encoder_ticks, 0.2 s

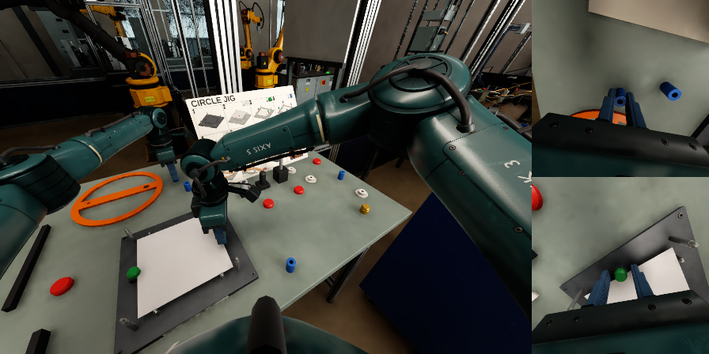R joints 111 -8 -113 86 -66 68 -15, 379 110 888, 0 0 -100, -98 -18 0, 37. L joints 86 30 -82 42 83 -91 -49, 625 331 877, 0 0 -100, -86 -50 0, 19. Torso joints 324. Base. Head 0 38. Camera 116 0 1264, 79 0 -61, 0 -100 0
3313,1960,768,3031,1301,2817,1876,37,3024,2394,1114,2523,2995,1012,1493,19,324,0,0,2048,2049,2480

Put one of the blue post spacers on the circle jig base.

3315,1960,770,3031,1303,2820,1875,37,3025,2394,1114,2524,2995,1011,1493,0,324,0,0,2048,2049,2480
